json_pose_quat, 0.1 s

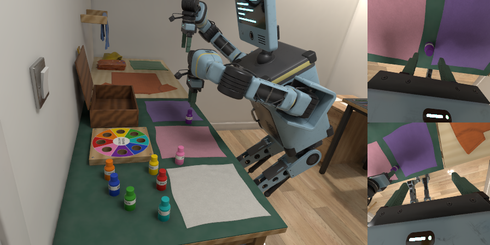R 468 -249 321, 0 0 -100, 0 -100 0, 110. L 463 -9 112, 0 0 -100, 0 -100 0, 50. Base. Camera 753 1063 551, -21 -87 -44, -98 19 11
{"right": {"position": [0.468, -0.249, 0.321], "rotation": [0.000, 1.000, 0.000, 0.000], "gripper": 0.110}, "left": {"position": [0.463, -0.009, 0.112], "rotation": [0.000, -1.000, 0.000, 0.001], "gripper": 0.050}, "base": [0.000, 0.000, 0.000]}

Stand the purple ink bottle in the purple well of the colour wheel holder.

{"left": {"position": [0.463, -0.009, 0.109]}}
